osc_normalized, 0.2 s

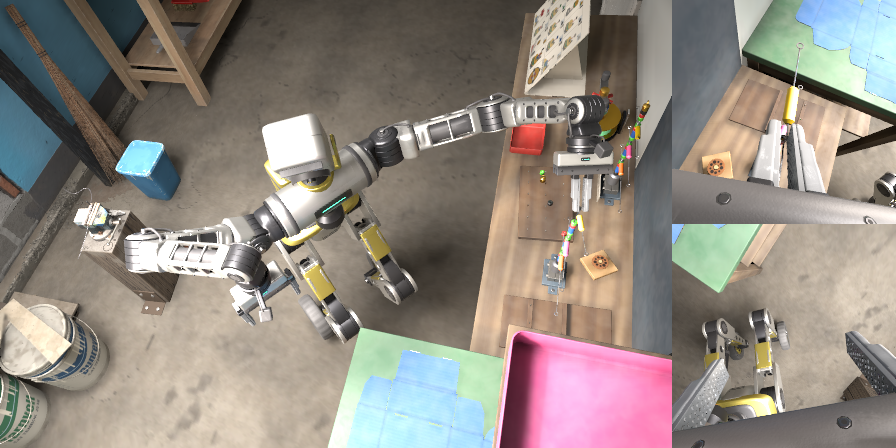R 298 -272 353, 0 0 -100, 0 -100 0, 110. L 534 408 349, 55 -44 -71, -63 -78 0, 8. Base. Camera 863 -241 1388, -52 16 -84, 55 82 -19

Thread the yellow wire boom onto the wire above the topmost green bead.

[0.000, 0.000, 0.000, 0.000, 0.000, 0.000, -1.00, 0.001, 0.002, -0.085, 0.001, 0.000, -0.097, 0.88, 0.000, 0.000, 0.000]
